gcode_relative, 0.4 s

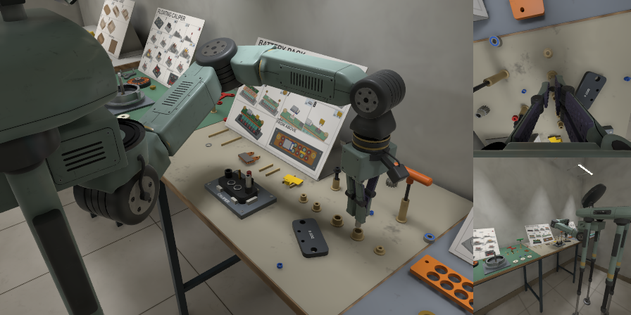R 621 -227 73, 0 0 -100, -98 18 0, 9. Base. Camera 87 -585 572, 48 71 -52, 81 -59 -5

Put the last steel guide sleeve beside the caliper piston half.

G91 G1 X-17.0 Y51.5 Z71.2 A0.0 B0.0 C0.0 S5.8
